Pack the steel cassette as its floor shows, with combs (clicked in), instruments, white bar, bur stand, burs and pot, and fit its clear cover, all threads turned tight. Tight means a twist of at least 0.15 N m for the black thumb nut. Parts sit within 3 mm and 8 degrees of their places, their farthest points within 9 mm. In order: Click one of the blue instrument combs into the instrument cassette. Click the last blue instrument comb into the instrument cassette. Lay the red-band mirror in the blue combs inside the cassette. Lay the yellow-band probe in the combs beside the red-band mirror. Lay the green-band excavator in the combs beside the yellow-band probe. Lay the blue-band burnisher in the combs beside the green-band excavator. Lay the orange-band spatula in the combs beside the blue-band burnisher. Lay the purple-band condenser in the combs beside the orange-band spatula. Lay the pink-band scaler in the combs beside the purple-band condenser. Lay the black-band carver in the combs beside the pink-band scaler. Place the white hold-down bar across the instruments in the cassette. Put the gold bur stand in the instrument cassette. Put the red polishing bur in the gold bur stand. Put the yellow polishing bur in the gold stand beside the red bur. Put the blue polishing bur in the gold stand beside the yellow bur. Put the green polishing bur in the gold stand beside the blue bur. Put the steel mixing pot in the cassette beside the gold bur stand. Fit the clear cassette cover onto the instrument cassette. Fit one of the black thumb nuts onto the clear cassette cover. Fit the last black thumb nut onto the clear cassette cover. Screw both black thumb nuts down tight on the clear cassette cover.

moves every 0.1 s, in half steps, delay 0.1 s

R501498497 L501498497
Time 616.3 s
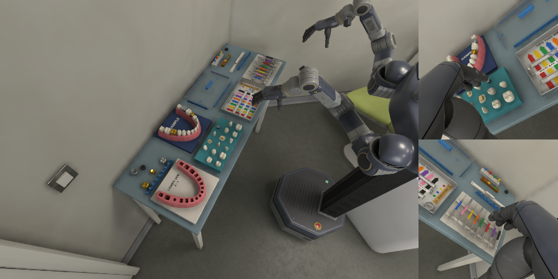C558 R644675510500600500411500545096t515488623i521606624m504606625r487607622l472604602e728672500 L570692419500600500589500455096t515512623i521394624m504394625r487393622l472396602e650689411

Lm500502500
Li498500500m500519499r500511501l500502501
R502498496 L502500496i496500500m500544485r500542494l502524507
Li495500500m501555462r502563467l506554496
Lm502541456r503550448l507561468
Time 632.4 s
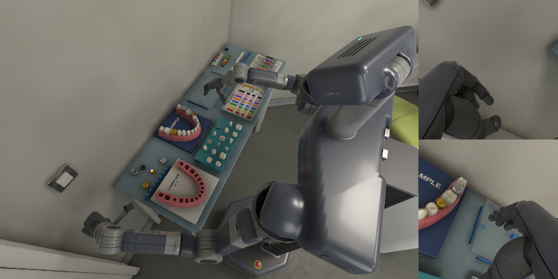C558 R509713447500600501418500558096t515488623i521606624m504606625r487607622l472604602e610677433 L397725296487599508585515450008t515469624i515437625m506456575r490460566l479461560e500699273

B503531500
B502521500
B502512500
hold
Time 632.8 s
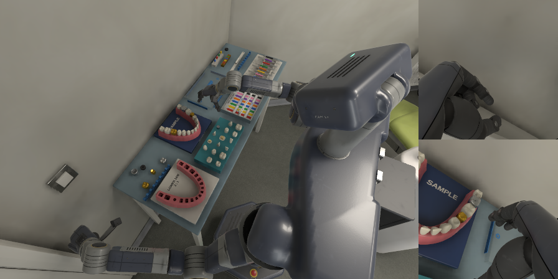C558 R502713437500600501419500558096t515488623i521606624m504606625r487607622l472604602e602677422 L390725286487599508585515450008t515469624i515437625m506456575r490460566l479461560e492699261

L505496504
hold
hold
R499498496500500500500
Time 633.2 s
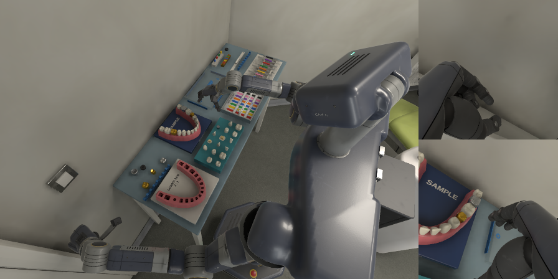C558 R502713438500600500419500558096t515488623i521606624m504606625r487607622l472604602e601677421 L390725287487599508585515450008t515469624i515437625m506456575r490460566l479461560e492699260

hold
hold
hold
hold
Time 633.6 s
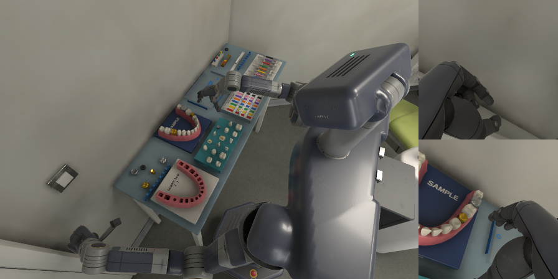C558 R502713437500600500419500558096t515488623i521606624m504606625r487607622l472604602e601677421 L390725286487599508585515450008t515469624i515437625m506456575r490460566l479461560e491699260

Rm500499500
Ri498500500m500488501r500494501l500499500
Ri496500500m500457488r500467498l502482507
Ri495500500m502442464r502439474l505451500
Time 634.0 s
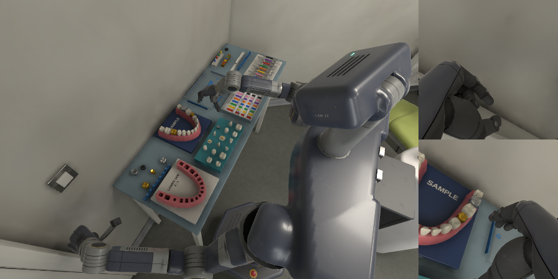C558 R502713437500600500419500558096t515488623i520606624m504598626r487602622l472603603e601677421 L390725286487599508585516450008t515469624i515437625m506456575r490460566l479461560e491699260

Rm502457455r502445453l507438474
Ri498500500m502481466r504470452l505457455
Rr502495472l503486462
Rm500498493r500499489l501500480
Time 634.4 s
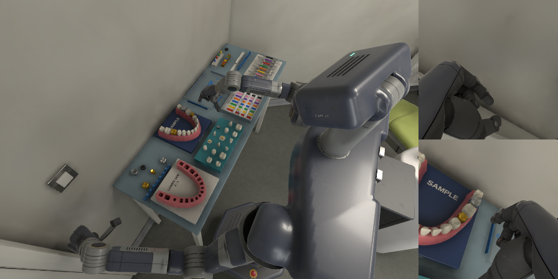C558 R502713437500600500419500558072t515488623i516605624m506544580r490540574l478538572e601677421 L390725286487599508585515450008t515469624i515437625m506456575r490460566l479461560e491699260

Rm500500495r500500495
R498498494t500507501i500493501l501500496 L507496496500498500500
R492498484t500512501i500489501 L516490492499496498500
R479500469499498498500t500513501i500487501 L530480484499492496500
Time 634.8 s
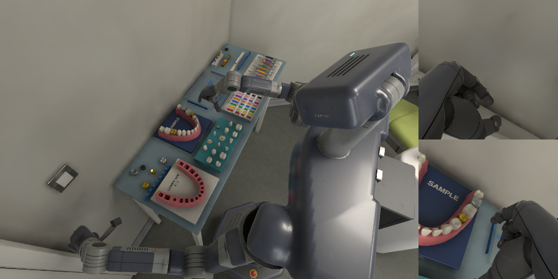C558 R501713437500600500419500558065t515492624i515601625m506544574r490540567l479539560e601677421 L391724286487599508586515451008t515469624i515437625m506456575r490460566l479461560e492700260

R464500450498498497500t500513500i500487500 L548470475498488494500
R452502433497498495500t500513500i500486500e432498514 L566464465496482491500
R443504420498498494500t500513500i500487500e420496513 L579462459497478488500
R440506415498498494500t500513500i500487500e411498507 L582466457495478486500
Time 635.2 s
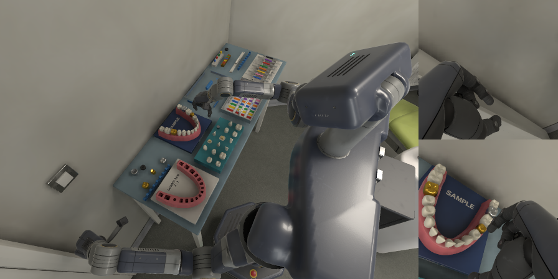C558 R492713425503600498418503557040t515509624i516583625m506544574r490540566l479539560e591678423 L402718280491600504591510460008t515469624i515437625m506456575r490460566l479461560e497703260

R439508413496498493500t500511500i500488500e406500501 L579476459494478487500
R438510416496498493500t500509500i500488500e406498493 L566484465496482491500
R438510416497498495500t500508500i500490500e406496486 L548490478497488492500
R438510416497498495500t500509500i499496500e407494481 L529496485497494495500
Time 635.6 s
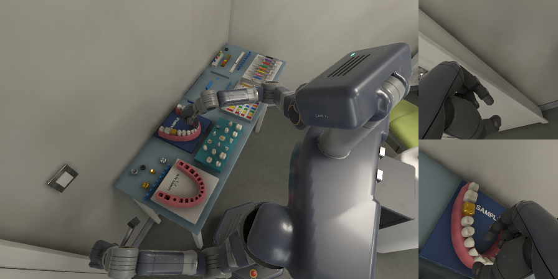C558 R479715406508600496417509555019t515522624i516568625m506544574r490540566l479539560e571677423 L418713271498600501597502474008t515469624i515437625m506456575r490460566l479461560e506706260

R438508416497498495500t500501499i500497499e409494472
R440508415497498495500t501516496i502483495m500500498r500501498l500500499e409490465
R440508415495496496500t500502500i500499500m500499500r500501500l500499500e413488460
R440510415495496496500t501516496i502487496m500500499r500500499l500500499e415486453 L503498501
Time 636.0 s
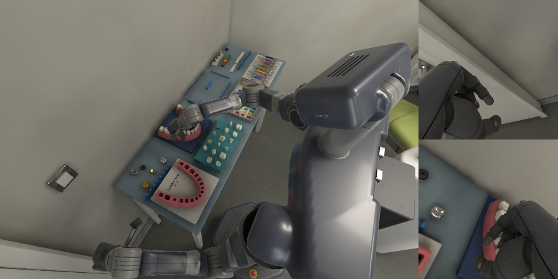C558 R465718387513599493417514554002t516533623i516556623m506544573r490540565l479539559e551676417 L420713270500600500597500476008t515469624i515437625m506456575r490460566l479461560e507707260

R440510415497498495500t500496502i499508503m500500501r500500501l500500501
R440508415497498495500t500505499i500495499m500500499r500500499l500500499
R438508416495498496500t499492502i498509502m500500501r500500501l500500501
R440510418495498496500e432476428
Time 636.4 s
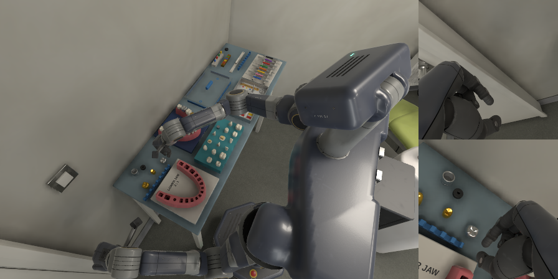C558 R451720368517598490417520552000t516536623i516556624m506544573r490541565l479539559e533673405 L420713270500600500597500476008t515469624i515437625m506456575r490460566l479461560e507707260

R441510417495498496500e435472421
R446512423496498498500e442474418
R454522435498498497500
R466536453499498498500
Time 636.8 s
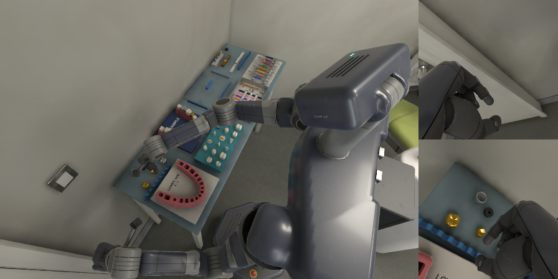C558 R438723351522597488417525550008t515530624i515563625m506544574r490540566l478539560e518667388 L420713270500600500597500476008t515469624i515437625m506456575r490460566l479461560e507707260

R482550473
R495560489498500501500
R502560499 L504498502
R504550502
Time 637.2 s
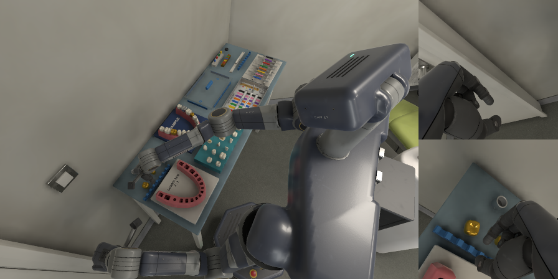C558 R434735345523597487417526549008t515530624i515563625m506544574r490540566l478539560e515668376 L420713270500600500597500476008t515469624i515437625m506456575r490460566l479461560e507707260

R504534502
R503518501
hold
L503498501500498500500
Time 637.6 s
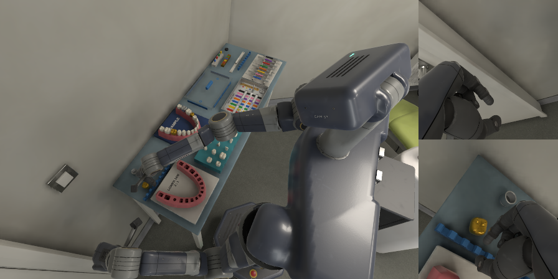C558 R434742345522597487417526549008t515530624i515563625m506544574r490540566l478539560e516670373 L420713270500600500597500476008t515469624i515437625m506456575r490460566l479461560e507707260

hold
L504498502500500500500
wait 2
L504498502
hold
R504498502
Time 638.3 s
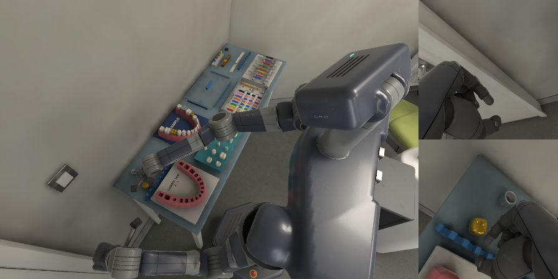C558 R434742345522597487417526549008t515530624i515563625m506544574r490540566l478539560e516670373 L420713270500600500597500477008t515469624i515437625m506456575r490460566l479461560e507707261

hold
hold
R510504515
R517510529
